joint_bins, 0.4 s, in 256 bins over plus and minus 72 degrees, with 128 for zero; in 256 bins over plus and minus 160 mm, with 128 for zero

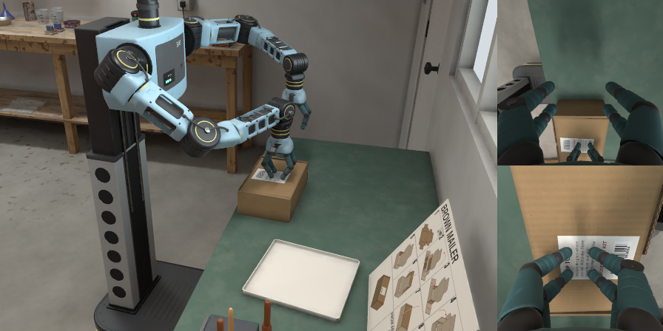R joints 49 -1 -65 72 42 -96 -118, 453 49 860, 1 0 -100, -100 2 -1, 21, tips 19 -18 131, 19 19 131, -19 19 131, -19 -18 131. L joints 82 67 -96 108 83 -78 -139, 442 301 937, 0 0 -100, 100 -2 0, 69, tips 19 42 131, 19 -42 131, -19 -43 131, -19 42 131. Torso joints 754. Base. Camera 757 -1347 1619, -25 85 -46, 96 28 1

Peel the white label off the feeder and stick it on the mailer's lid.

130 138 134 146 133 116 130 176 128 104 126 128 146 128 128 147 128 128 103 126 128 128 128 129 128 128 129 157 128 128 128 128 128 128 128 128 128 128 128 128 128 128 128 128
